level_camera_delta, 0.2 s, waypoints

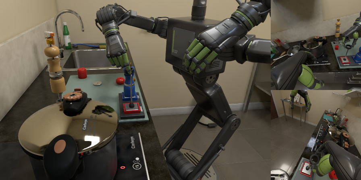R -26 277 751, 35 94 4, 6 2 -100, 19, tips 15 24 124, 15 71 126, 7 45 63, -10 43 56, -22 42 51. L 181 188 560, -17 92 34, 89 0 45, 70, tips 15 -4 124, 21 -89 125, 4 -89 125, -13 -90 122, -27 -92 108. Base. Camera 487, 0 44 90, 100 0 0

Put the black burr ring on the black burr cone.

R506500499500500500485t501510498i501490498m500500500r500500500l500500500 L500500500500500500501t500500500i500500500m500500500r500500500l500500500 B500500500
